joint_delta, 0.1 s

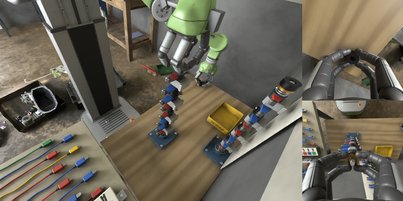R joints -24 17 75 21 60 -149 -5, 550 10 1084, 0 0 -100, 1 100 0, 13, tips 18 -15 130, 18 14 130, -18 9 130, -18 -10 130. L joints 32 9 32 33 26 -89 23, 464 438 733, 0 0 -100, -87 -49 0, 8, tips 19 12 145, 18 -12 145, -18 -13 145, -18 13 145. Torso joints 782. Base. Camera 708 -250 1285, -46 48 -75, 68 74 5

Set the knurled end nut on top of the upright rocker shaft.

R500500500500500500500487t501505497i501493496m501499500r501502499 L500498503502501498501492t499493497i500510496m500510496r500491496 B500500500
